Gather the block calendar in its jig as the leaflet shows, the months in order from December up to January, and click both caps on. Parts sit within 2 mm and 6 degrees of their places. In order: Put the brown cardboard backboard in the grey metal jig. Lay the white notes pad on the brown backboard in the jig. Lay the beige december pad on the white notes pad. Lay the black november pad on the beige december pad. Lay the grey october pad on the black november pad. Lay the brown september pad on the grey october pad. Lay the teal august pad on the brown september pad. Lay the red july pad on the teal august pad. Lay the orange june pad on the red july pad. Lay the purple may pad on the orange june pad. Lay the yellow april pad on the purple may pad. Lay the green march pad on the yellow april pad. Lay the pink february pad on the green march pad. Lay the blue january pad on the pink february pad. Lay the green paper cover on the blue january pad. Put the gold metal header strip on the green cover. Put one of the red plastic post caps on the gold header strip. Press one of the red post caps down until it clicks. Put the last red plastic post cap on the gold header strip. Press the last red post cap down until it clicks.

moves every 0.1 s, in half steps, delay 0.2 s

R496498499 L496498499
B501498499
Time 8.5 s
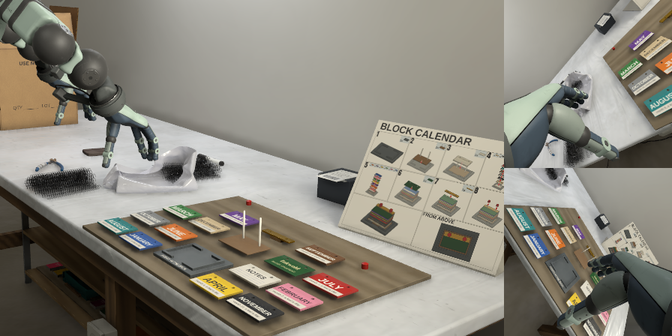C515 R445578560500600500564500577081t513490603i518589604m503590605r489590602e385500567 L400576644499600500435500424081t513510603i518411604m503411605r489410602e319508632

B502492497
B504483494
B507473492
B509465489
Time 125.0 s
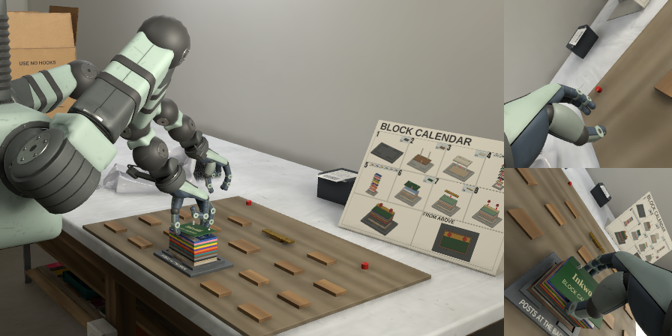C515 R473622589505600498579497562056t512505604i520574605m505574605r492534553e464521536 L485627680505600504421506439029t512481604i520440605m505440605r492466556e406550630

Rt500498500i500502500m500502500
Rt500496500i500504500m500504500
Rt500495500i500504500
Rr500500501
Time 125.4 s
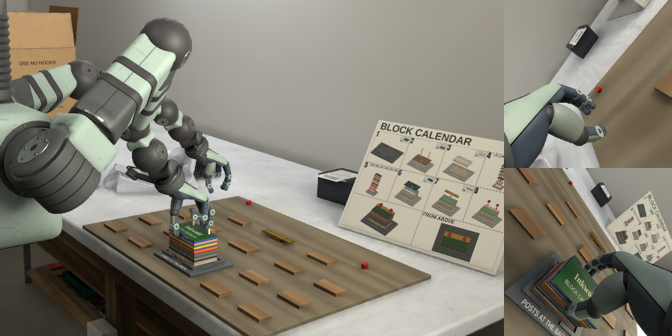C515 R473623589504600498579498562059t512504604i520575605m505576605r492534553e465522536 L485627680505600504421506439029t512481604i520440605m505440605r492466556e406550630

R501498496t500498500r500500502
hold
hold
hold
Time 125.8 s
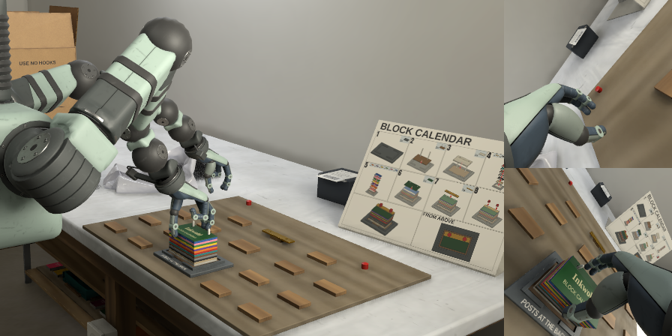C515 R473623589505600498579498562067t512500604i520579605m506579605r492534554e465521536 L485627680505600504421506439029t512481604i520440605m505440605r492466556e406550630

R508472499t500505500i500496500m500497500
R522450504t500508500i500493500m500493500
R555456515502500501500t500511500i500490500m500490500
R586482527502500504500t500512500i500489500m500489500
R604508533502500504500t500512500i500488500m500489500
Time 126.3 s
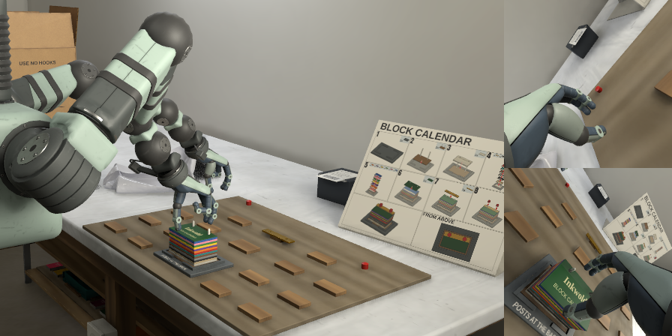C515 R474619589505600498579497562063t512501604i520577605m505577605r492534555e465518533 L485627680505600504421506439029t512481604i520440605m505440605r492466556e406550630

R604526533t500501500i500498500m500498500
R598536531503500502500t500501500i500499500m500499500r500500499
R590538527i500499500m500498500r499500500
R575534521t500504500i500495500m500495500
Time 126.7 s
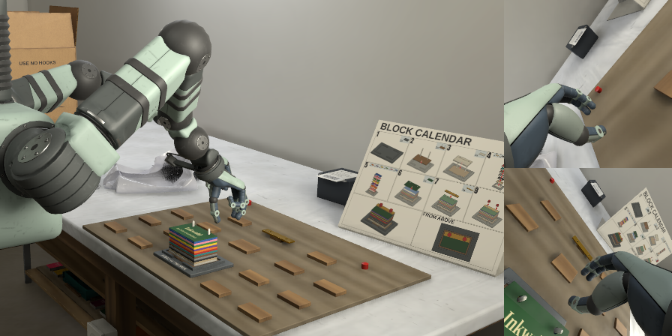C515 R495618596503600499579499561036t512515604i520563605m505564605r492534555e474523530 L485627680504600504421506439029t512481604i520440605m505440605r492466556e406550630

R552524515503500500500t500504500i500495500m500495500r500500501 L498496496
R528512507t500505500m500496500
Rt500502500m500498500
Rt500502500i500499500r500500499
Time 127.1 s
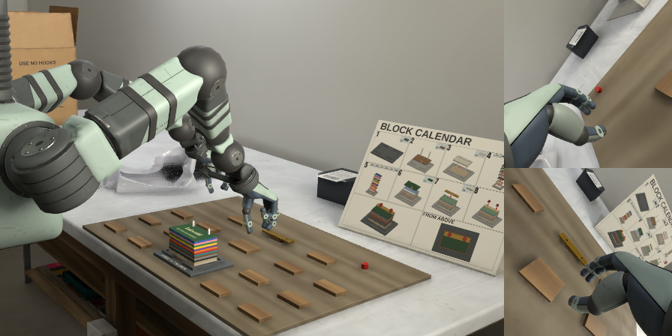C515 R510625601501600500579499561034t512515604i520562605m505562605r491534555e480533532 L485627680505600504421506439029t512481604i520440605m505440605r492466556e406550630

Rr500500499
Rt500502500i500499500m500499500
R498500499t500501500m500500499r500500501
Rm500500499r500500501 B503500500
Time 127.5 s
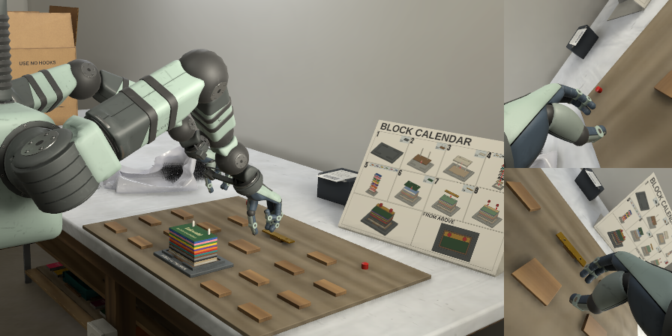C515 R512626602502600501579498561028t512519604i520559605m505559605r492534555e480534532 L485626680505600504421506439029t512481604i520440605m505440605r492466556e406549630

Rm500501500 B512500500
Ri500501500m500500501 B524500500
B534500500
B538500500
B537500500
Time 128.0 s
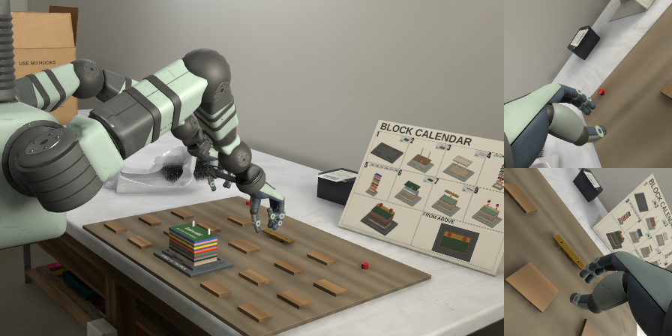C515 R514625603502600501579498561027t513519604i520559605m505559605r492534556e484534535 L486626681505600504421507439029t512481604i520440605m505440605r492466556e410550633

B530500500
B519500500
hold
hold
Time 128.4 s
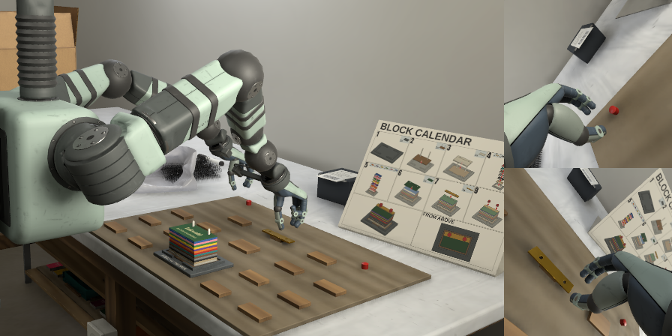C515 R528627615501600500579499561027t513519604i520559605m505559606r492534556e496534544 L501627693504600504421506439029t512481604i520440605m505440605r492466556e421549642

hold
hold
hold
hold
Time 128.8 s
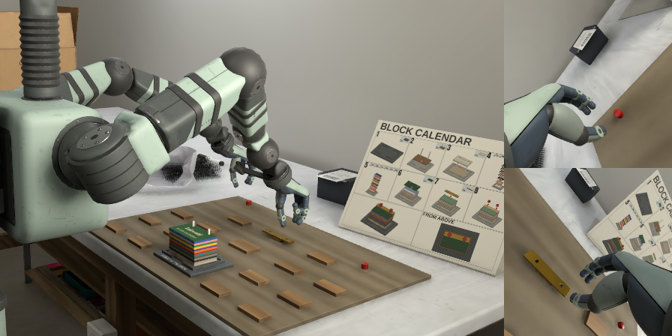C515 R528625615502600501579498561027t513519604i520559605m505559606r492534556e497534545 L501626693505600504421506439029t512481604i520440605m505440605r492466556e422549644

R500498497
hold
hold
hold
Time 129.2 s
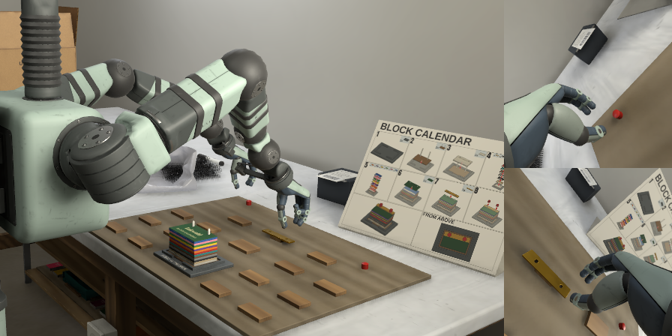C515 R529626615501600501579499561027t513519604i520559605m505559606r492534556e497534545 L502627693504600504421506439029t512481604i520440605m505440605r492466556e423550643

R490504510
R480508522
R471512533502500501500
R467516535
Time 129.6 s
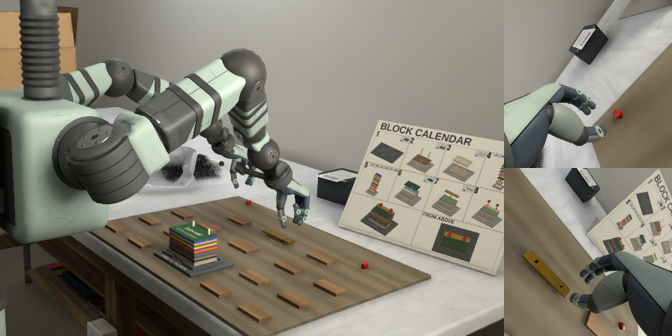C515 R528626616502600501579498561027t513519604i520559605m505559606r492534556e497534546 L501626693505600504421506439029t512481604i520440605m505440605r492466556e423550643

R473520527
R485526516
R495530506
R498534499
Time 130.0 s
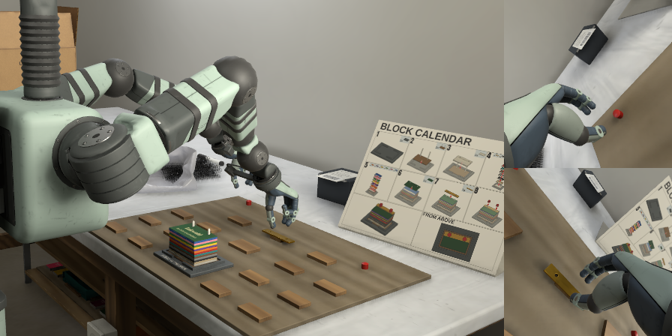C515 R522630623501600501579499561027t513519604i520559605m505559606r492534556e493539552 L501626693505600504421506439029t512481604i520440605m505440605r492466556e423549643

R500530497
R500522497
R500510497
R500502497
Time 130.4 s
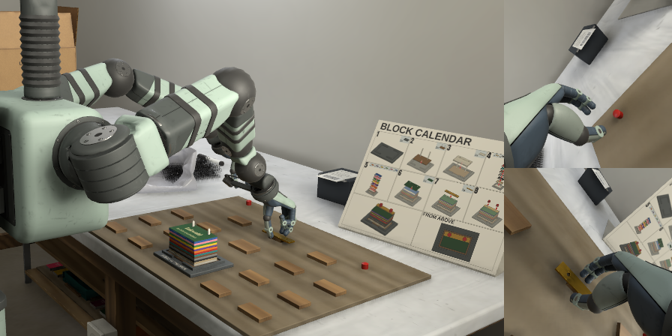C515 R522637624501600501579499561027t513519604i520559605m505559606r492534556e493544554 L501626693505600504421506439029t512481604i520440605m505440605r492466556e423549643

hold
hold
R500498497t500503500i500496500m500496500
R498494496t500505500i500495500m500494500
R500492497i500495500
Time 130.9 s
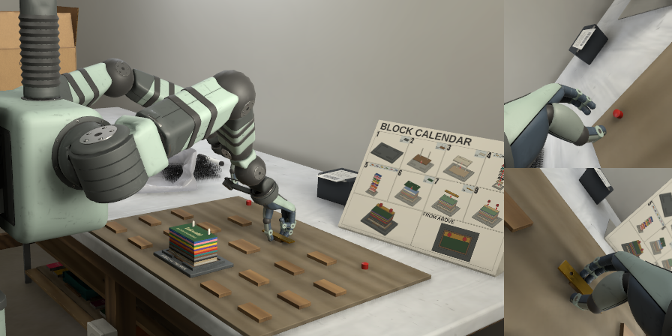C515 R522638624501600501579499561027t512519604i520559605m505559606r492534556e493545555 L501626693505600504421506439029t512481604i520440605m505440605r492466556e423550643

R500494497t500504500i500495500m500494499
Rt500504500i500495500m500494499
Rt500504500i500495500m500496500
Rt500501500i500499500m500499500
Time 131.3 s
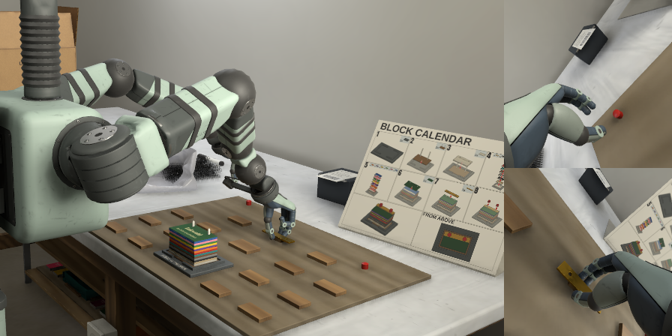C515 R522637624501600501579499561017t513524604i520554605m505553606r492534556e493544554 L501627693505600504421506439029t512481604i520440605m505440605r492466556e423550643

Rt500505498i499498499m500497498r500500499
R498496496t501510497i499496498m499495497r500500497
R497476495t501512496i499495498m499494497
R491456488t501511497
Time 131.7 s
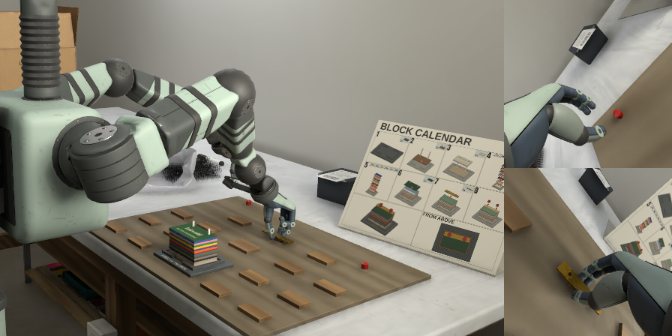C515 R522637624501600501579498561016t513524605i520552606m506552606r492534556e493544554 L501626693505600504421506439029t512481604i520440605m505440605r492466556e423549643

R473446469t501511497i499495499r500500498
R452448447r500500498
R439452435i499494498r500500498
R433460430
